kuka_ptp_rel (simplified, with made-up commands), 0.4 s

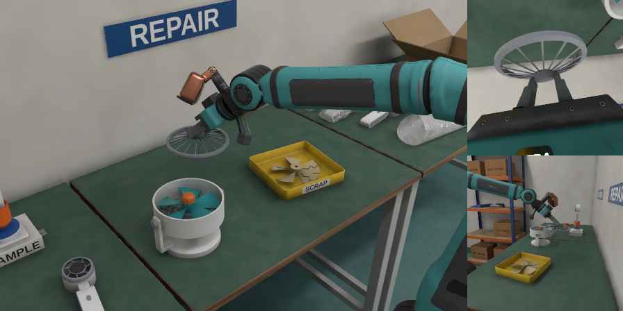R joints -21 -14 118 0 29 -1, 629 216 985, 69 26 -68, -36 93 0, 34. Camera -306 732 1559, 71 -47 -52, -56 -83 0

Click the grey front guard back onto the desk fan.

PTP_REL {A1 -8.45, A2 -4.48, A3 2.94, A4 0.08, A5 1.58, A6 -0.10}
GRIP(0.1)
